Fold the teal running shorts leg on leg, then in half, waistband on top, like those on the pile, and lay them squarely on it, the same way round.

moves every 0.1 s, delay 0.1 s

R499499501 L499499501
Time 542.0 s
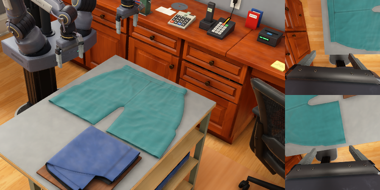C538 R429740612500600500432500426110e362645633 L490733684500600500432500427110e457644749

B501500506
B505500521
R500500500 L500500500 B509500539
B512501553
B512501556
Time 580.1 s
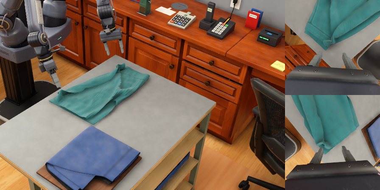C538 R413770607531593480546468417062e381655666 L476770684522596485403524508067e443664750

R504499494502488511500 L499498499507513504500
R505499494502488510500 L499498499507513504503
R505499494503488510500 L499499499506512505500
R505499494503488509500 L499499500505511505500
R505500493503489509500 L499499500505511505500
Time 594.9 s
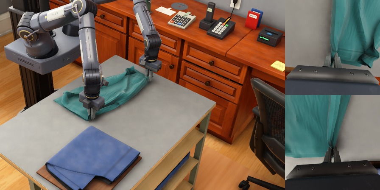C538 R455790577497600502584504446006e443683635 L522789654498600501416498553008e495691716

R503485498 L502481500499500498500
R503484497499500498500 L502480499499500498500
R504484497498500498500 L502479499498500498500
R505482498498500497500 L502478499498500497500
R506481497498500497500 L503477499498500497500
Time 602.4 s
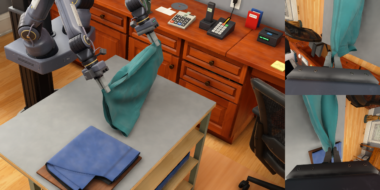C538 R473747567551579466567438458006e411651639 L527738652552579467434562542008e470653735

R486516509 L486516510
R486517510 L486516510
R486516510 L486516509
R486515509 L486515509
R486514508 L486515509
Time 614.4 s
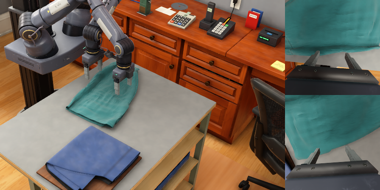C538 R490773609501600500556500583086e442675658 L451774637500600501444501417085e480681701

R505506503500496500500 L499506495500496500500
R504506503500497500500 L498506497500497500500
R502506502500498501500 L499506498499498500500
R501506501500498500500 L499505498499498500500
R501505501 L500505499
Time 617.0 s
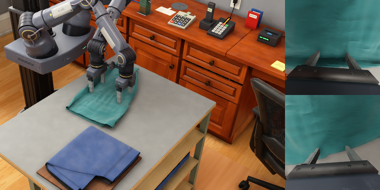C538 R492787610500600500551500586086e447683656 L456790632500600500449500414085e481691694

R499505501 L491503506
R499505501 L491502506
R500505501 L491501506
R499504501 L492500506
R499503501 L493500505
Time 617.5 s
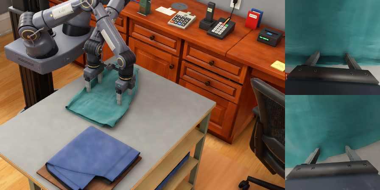C538 R492790610500600500551500586086e448685656 L451791635500600500449500414085e480690694

L495499503
L497499502
R500499500
hold
hold
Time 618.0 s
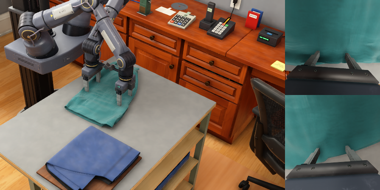C538 R492791611500600500551500586086e448685656 L450791636500600500449500414085e480689694

hold
R499500500 L500501500
R499502500 L500502500
R499504501 L499503501
R499504501 L499503501
R499503501 L499503501
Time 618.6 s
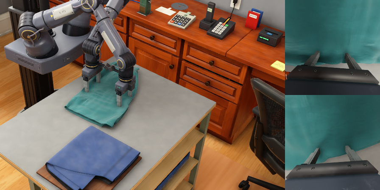C538 R492792610500600500551500586086e449686656 L450792636500600500449500414085e480690693

R499504500 L500503500
R499504500
R499504501 L500502501
L500503501
hold
hold
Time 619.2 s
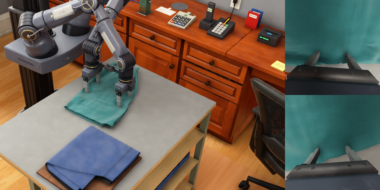C538 R492793610500600500551500586086e449687656 L450793635500600500449500414085e480690693

R499503501
hold
hold
L499503501
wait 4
R499503501500500500493 L500503501500500500494
hold
L500502501
R499503500500500500504
hold
L499503501
R499503501500500500494 L499503501500500500494
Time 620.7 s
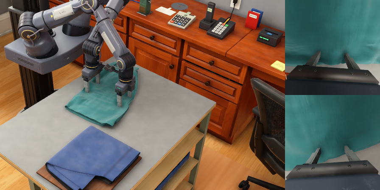C538 R492793610500600500551500586079e449687655 L450793635500600500449500414079e480690693

hold
hold
hold
hold
hold
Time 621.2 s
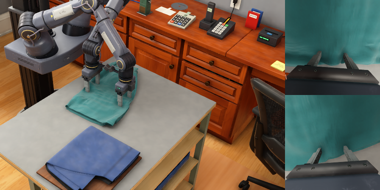C538 R492793610500600500551500586073e449687656 L450793635500600500449500414073e480690693

R499504500500500500494 L500503501500500500494
hold
R499503501
hold
hold
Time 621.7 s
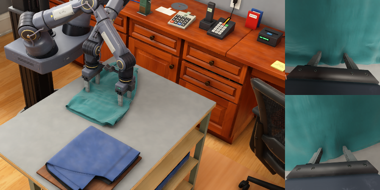C538 R492793611500600500551500586068e449687656 L450793635500600500449500414070e480690693

hold
R499503500500500500494 L499502501500500500494
hold
L499503501
hold
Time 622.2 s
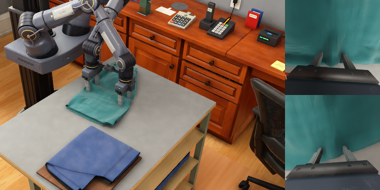C538 R492793610500600500551500586065e449687655 L450793635500600500449500414062e479690693

hold
hold
R499504501500500500494 L500503502500500500494
hold
R499503501
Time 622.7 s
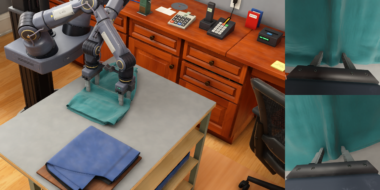C538 R492793610500600500551500586057e449687655 L450793635500600500449500414062e479690693

hold
L499503501
hold
R499503500500500500494 L499503501501500500494
hold
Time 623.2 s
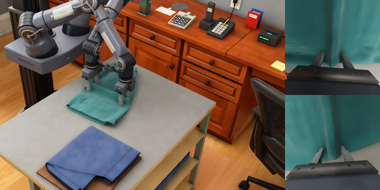C538 R492793610500600500551500586057e449687656 L450793635500600500449500414051e479690693

L499503501500500500500
R499504501
R499504501500500500494 L500503502500500500494
R499503501
R499503500500500500494 L499503501500500500494
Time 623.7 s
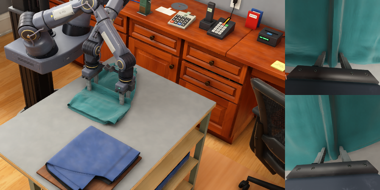C538 R492793611500600500551500586045e449687656 L450793635500600500449500414045e479690693

hold
R499503500500500500494 L499503501500500500493
hold
R499504500500500500493 L500503502501500500494
hold
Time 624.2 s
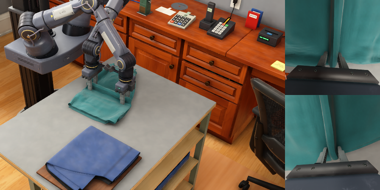C538 R492793610500600500551500586028e449687655 L450793635500600500449500414028e479690693

R499503501500500500494 L499503501500500500494
hold
R499504501500500500493 L499503501500500500493
hold
R499504501500500500493 L499503501500500500493
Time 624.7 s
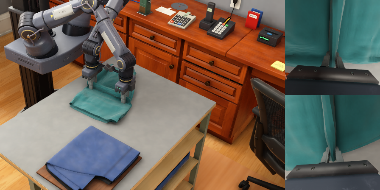C538 R492793610500600500551500586018e449687656 L450793635500600500449500414017e479690693

R499503501
R498503500500501500495 L499503502500500500495
hold
R499504500500500500495 L499503502501500501495
R499503500500500500495 L499503501501500501495
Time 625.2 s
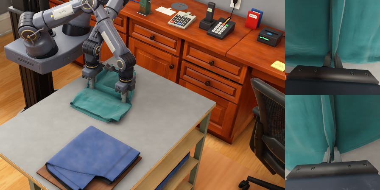C538 R492793611500600500551500586008e449687656 L450793635500600500449500414009e480690693

L499504501500500500495
L498503501500500500495
L498503502500500500495
hold
hold
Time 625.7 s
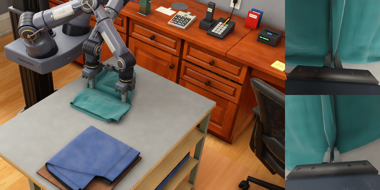C538 R492793610500600500551500586008e449687656 L450793635500600499449499414009e480690693

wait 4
R499499500e501499500 L499499501e500499498
R499493500e501492500 L499492501e500492498
R499485500e501485500 L498484501e500484498
R499476501e500478500 L498476501e500478500
R499470501e499475500 L499471501e500475501
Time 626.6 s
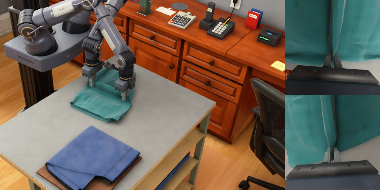C538 R492788610500600500551500586008e449683656 L450788635500600500449500414009e479686693

R500472501e499477500 L499473501e500477501
R500478500e501481499 L499478501e500481500
R500480500e501482499 L499481501e500482499
R500479500e501481499 L500480501e500481499
R500478501e501480499 L499479501e500480499
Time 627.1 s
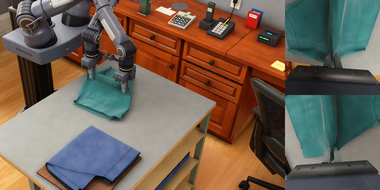C538 R492775610500600500551500586008e449669656 L450775636500600500449500414009e479672694

R500478501e501480499 L499478501e501480499
R500477501e501479499 L499477501e501479500
R500478500e501480499 L499478501e500480499
R499479500e501480499 L499479501e500480499
R499482500e502482498 L499482501e500482498
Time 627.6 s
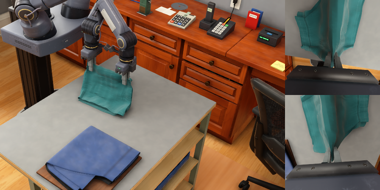C538 R492763610500600500551500586008e449657656 L450763636500600500449500414009e479660693

R500486501e502486498 L499487501e501487498
R500494501 L499494501
hold
hold
hold
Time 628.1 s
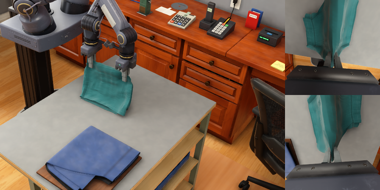C538 R492760610500600500551500586008e449653656 L450760636500600500449500414009e480657693

hold
hold
hold
Le508510502
Le517524505
Le523534508
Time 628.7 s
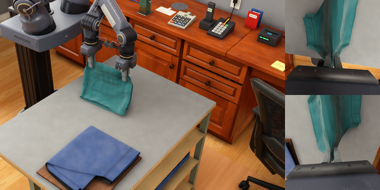C538 R492760610500600500551500586008e449653656 L450760636500600500449500414009e483661694

L499500501e522539508
Le519540508
Le516545507
Le513548507
Le508549506
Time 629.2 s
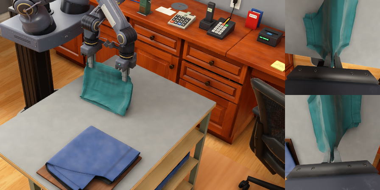C538 R492760610500600500551500586008e449653656 L450760635500600500449500414009e492682699

Re501503499 Le504549505
Le502558506
R500497501 L499498501e499542504
R500492501 L499493501501500499500e498514500
R499488501 L498490501
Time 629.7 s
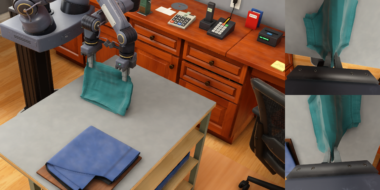C538 R492759611500600500551500586008e449653656 L450759635500600500449500414009e493701701

R499487500 L498488501
R500484500 L499484501500501500500
R500482501 L499482501
R500480501 L499480501
R499479500 L499480501e500493499
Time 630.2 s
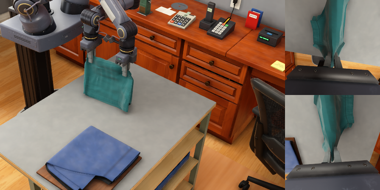C538 R492751611500600500551500586008e446648657 L450751636500600500448500414009e493696700

R499478500500501499500 L499478501e500492499
R499478500 L499478501500501500500e500489499
R499476500500501500500 L499477502e500487499
R499476499 L500477502500501500500e500488499
R499477499499502500500e498496500 L500478502500502500500e500484500
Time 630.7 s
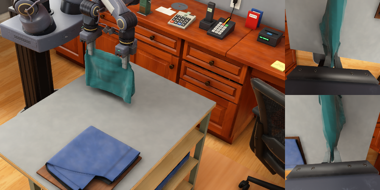C538 R492739610500600500553500585008e443642659 L450739636500600500447500415009e493690700

R499479500e497493504 L500478502e500477502
R499479500500502500500e499496507 L500479502500502500500e500478502
R498480499500502500500e499497506 L500481503500502501500
R498483499500503500500e498498503 L500483503501503500500
R498484498500503499500 L501484503501503500500e500485503
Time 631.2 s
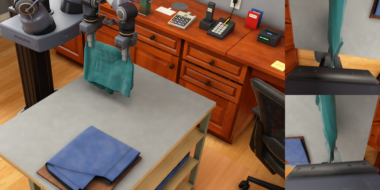C538 R491729609500600500556500583008e441639662 L451729637500600500444500417009e494681701

R498487498500503500500 L500487502500503500500e501488504
R497489498500504500500 L501489503500503500500e501497502
R498493499500503500500 L500493503500503500500e502504502
hold
hold
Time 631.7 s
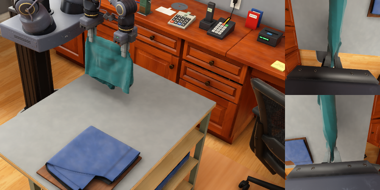C538 R491725608500600500560500580008e440638661 L451725638500600500440500420009e494678702

hold
hold
hold
hold
L499499501
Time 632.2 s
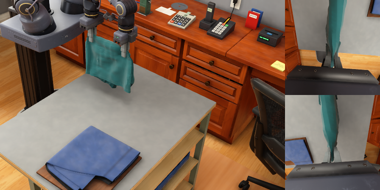C538 R491725608500600500560500580008e440638661 L451725638500600500440500420009e494679702

hold
hold
hold
hold
hold
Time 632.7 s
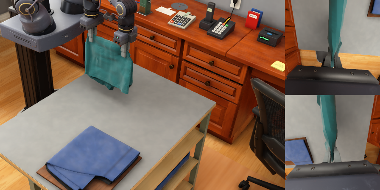C538 R491725608500600500560500580008e440638661 L451725638500600500440500420009e494679701

hold
hold
hold
hold
hold
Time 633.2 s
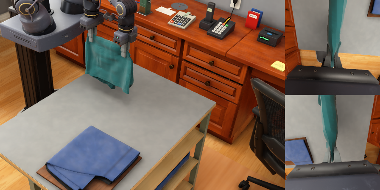C538 R491725608500600500560500580008e440638661 L451725638500600500440500420009e494679701

hold
hold
hold
hold
hold
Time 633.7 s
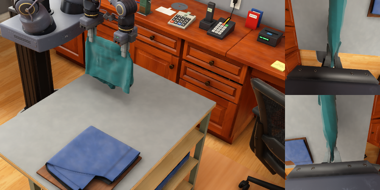C538 R491725608500600500560500580008e440638661 L451725638500600500440500420009e494679701

hold
hold
hold
hold
hold
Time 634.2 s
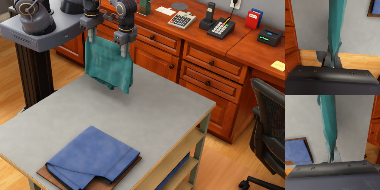C538 R491725608500600500560500580008e440638661 L451725638500600500440500420009e494679701

hold
hold
hold
hold
hold
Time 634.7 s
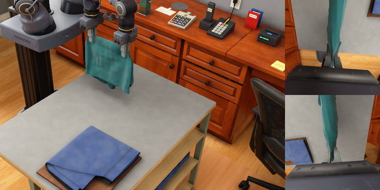C538 R491725608500600500560500580008e440638661 L451725638500600500440500420009e494679701

hold
hold
hold
hold
hold
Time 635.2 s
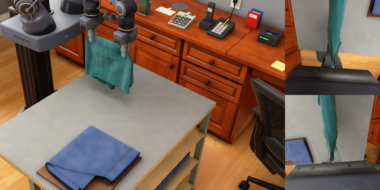C538 R491725608500600500560500580008e440638661 L451725638500600500440500420009e494679701

hold
hold
hold
hold
hold
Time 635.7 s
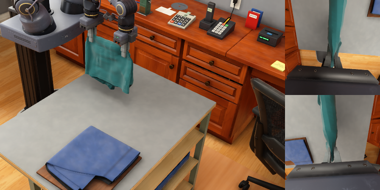C538 R491725608500600500560500580008e440638661 L451725638500600500440500420009e494679701

hold
Re498497495
Re495494490
Re494493488
R498498499500503500500 L500499502500502500500
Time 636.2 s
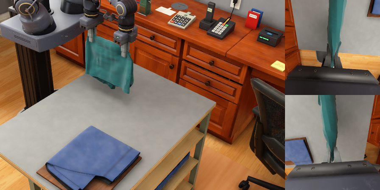C538 R491725608500600500560500580008e438635658 L451725638500600500440500420009e494679701

R497498498500505499500 L502499503500504500500
R496499498499506499500 L503499504500506500500
R496499498499506500500 L503499505501506500500e503495506
R496499497500507500500 L504499506501507500500e503492507
R496499496500508500500 L505499506500508500500e503492507
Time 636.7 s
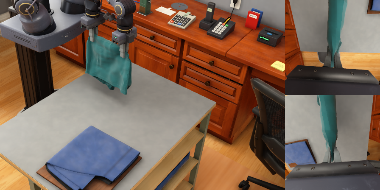C538 R489725607500600499567501575008e438635658 L453725639500600501434501425009e495678703

R495498496500509500500 L505498506500508500500e504495508
R495498497500509500500 L506499507500509500500
R495498497500509500500 L507499507500510500500
R495498497500509500500 L508498508500510500500
R496499498500510500500 L508498508501510500500
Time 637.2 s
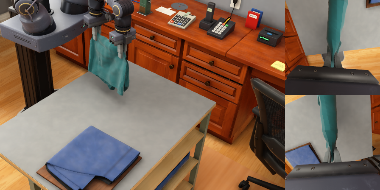C538 R487725605500600500578500563008e438635658 L456725642500600500423500437009e497676707

R496499499500511499500 L509499508501511500500
R496498499500511499500 L511499508500511499500
R495498498500511499500 L512498509500511499500e504490512
R495498499500511500500 L512498509500511499500e504489513
R496498500500512500500 L513498509501512499500
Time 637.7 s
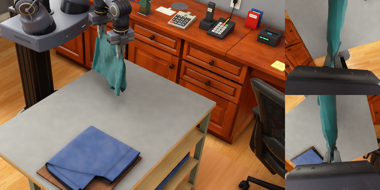C538 R485724604501600500589499545008e438635659 L463724647501600501411501454009e500673714

R497498501500512499500 L514498509501512499500
R497498502500512499500 L515498508501512499500
R497498503501512498500 L516498509500512499500
R497498503501512498500 L517497509500512499500
R498497503500512498500 L517497509500512498500
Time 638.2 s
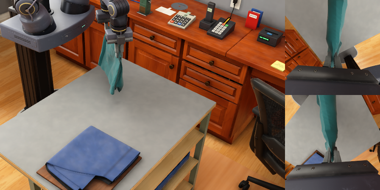C538 R484724604503600501597497525008e437635661 L472724651503600501403503475008e502672721

R498497505500512499500 L518498509501513498500e505503513
R498497506500512498500 L519498509501513498500e505504513
R499497507500512498500 L520497509501512497500e504502512
R500497507500512497500 L520497508500512497500
R500498507500512497500 L519497508500512497500
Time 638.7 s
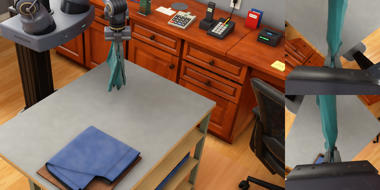C538 R484723607507600500600493503008e436634666 L482723656507600501400507497008e504673728

R501498508500512497500 L520497508500512496500
R501497509500511497500 L520497508500512496500
R502497510500511496500 L520498508500511496500
R502497509499511496500 L519497507499510496500e503503513
R502497510499510497500e500503515 L518497507499510496500
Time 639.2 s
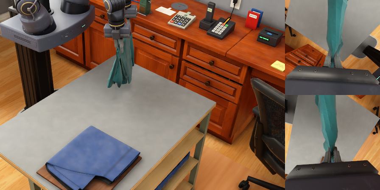C538 R485722612512599497598487482008e435633671 L493722660513599498402513516008e506672736

R502497510499510497500 L519497506499511496500
R502497510499509496500 L518497506499510496500
R503497510499509496500 L517497506499509496500
R503498510499509496500 L516497505499508496500
R503498509499508496500 L516497505499508496500
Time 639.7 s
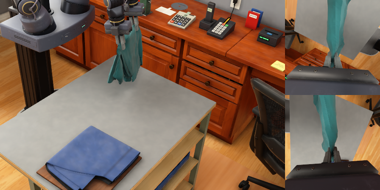C538 R487721617518598493592481467008e433633679 L503721663519598493408520532008e506672743

R503497509498507496500 L515498505499508496500
R502497508498507497500 L513498504499507497500
R503497507499506497500 L511497504499506497500
R503498507499505497500 L510497503499505497500e501504508
L506498502499504498500
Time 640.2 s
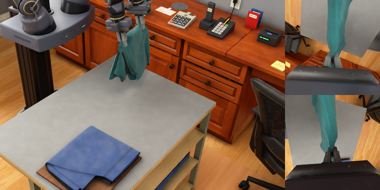C538 R489720621523597489587475457008e431634686 L510720665523597489413526543008e507672748

hold
R499499500500501500500
hold
hold
hold
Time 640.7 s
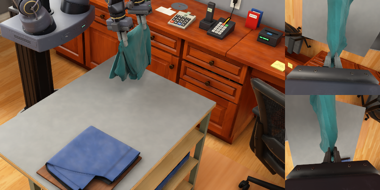C538 R489720622522597488586475456008e431634687 L511720665523597488414526544008e507673749

hold
R498499499
R497499498 L498499499
hold
L498498500
